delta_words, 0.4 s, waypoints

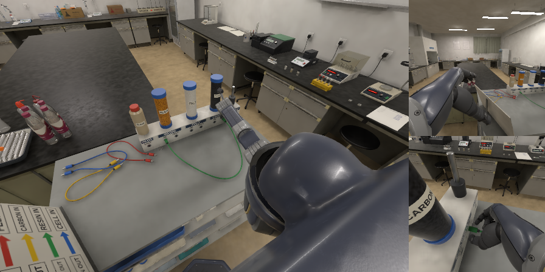R 125 613 756, -33 83 44, 90 14 41, 15, tips 14 26 125, 15 70 125, 7 44 71, -10 41 61, -22 40 56. L -479 241 -210, 28 61 74, 59 50 -64, 96, tips 15 12 123, 21 -106 124, 4 -106 125, -13 -107 122, -28 -104 102. Base. Head -42 46. Camera 693, 0 72 69, 100 0 0

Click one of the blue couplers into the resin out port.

R left 37 up 21 near 51 tipaway 0t500500500i500499500m500500503r500500504l500500502 L right 0 B500500500 E501500
